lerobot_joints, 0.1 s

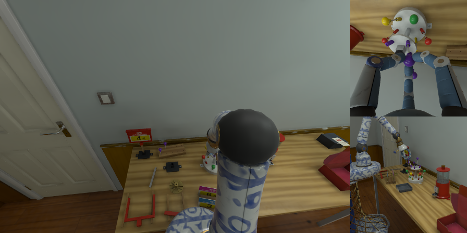R joints -9 13 -25 129 -19 18 -49, 470 -146 235, 33 -28 -90, 62 78 -2, 17, tips 0 -15 145, 14 9 145, -15 9 145. Torso joints 586. Base. Camera 25 142 846, 80 -9 -59, -12 -99 0
{"j1.pos": -9.2, "j2.pos": 12.8, "j3.pos": -24.6, "j4.pos": 128.8, "j5.pos": -18.9, "j6.pos": 17.6, "j7.pos": -48.6, "grip.pos": 12, "thumb_x.pos": 0.0, "thumb_y.pos": -15.0, "thumb_z.pos": 144.9, "index_x.pos": 14.4, "index_y.pos": 8.7, "index_z.pos": 144.8, "middle_x.pos": -15.0, "middle_y.pos": 8.8, "middle_z.pos": 145.1, "t1.pos": 586.1, "forward.pos": 0.0, "left.pos": 0.0, "turn_left.pos": 0.0}

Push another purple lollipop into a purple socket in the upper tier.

{"j1.pos": -8.0, "j2.pos": 15.1, "j3.pos": -23.9, "j4.pos": 128.5, "j5.pos": -18.1, "j6.pos": 15.7, "j7.pos": -49.3, "grip.pos": 15, "thumb_x.pos": 0.0, "thumb_y.pos": 12.8, "thumb_z.pos": 126.5, "index_x.pos": -19.6, "index_y.pos": -11.3, "index_z.pos": 115.8, "middle_x.pos": 20.0, "middle_y.pos": -12.2, "middle_z.pos": 115.1, "t1.pos": 585.7, "forward.pos": 0.1, "left.pos": -0.1, "turn_left.pos": 0.0}
